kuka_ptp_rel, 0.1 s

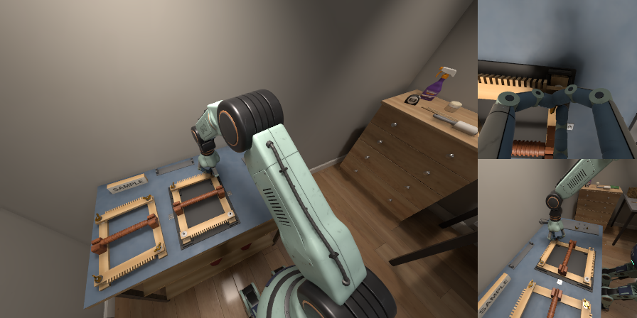R joints -9 43 84 -2 46 124, 556 86 50, 0 -1 -100, -41 -91 1, 7, tips 0 -10 131, 10 -5 130, -7 12 132. Torso joints 281. Base. Camera 44 177 710, 61 -28 -74, -42 -91 0

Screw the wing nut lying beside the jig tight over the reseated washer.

PTP_REL {A1 -0.13, A2 -0.29, A3 0.45, A4 -0.42, A5 -0.41, A6 6.11}
GRIP(0.0)
SET_index({index_x 0.3, index_y 3.2, index_z 3.0})
SET_middle({middle_x -0.1, middle_y -0.7, middle_z -1.3})
